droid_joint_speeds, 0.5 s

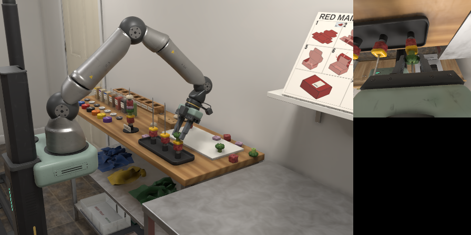R joints 23 39 6 96 -13 77 -11, 440 -177 986, -53 1 -85, -1 -100 0, 39. Torso joints 578. Base. Camera -403 -1340 1532, 55 77 -31, 81 -58 0

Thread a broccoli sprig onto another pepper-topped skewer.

[0.00, 0.01, 0.00, -0.01, 0.00, 0.01, 0.00, 0.46, 0.000, 0.000, 0.000, 0.000]
